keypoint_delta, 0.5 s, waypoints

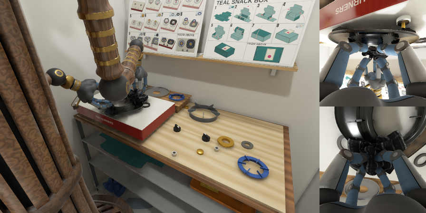R -154 405 948, -8 100 -4, -45 0 89, 16, tips 0 -21 176, 18 -2 175, -3 15 174, -21 -4 177. L -291 395 834, 67 61 42, -74 56 36, 39, tips 0 29 178, 30 0 179, 0 -30 179, -29 0 179. Base. Camera 1362, -1 47 88, 100 1 0

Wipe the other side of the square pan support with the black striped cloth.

R529505451495500510508501483t500533475i457502462m503458464r548504459 L500507500494503504506496498t500507503i507511502m500500500r500500500
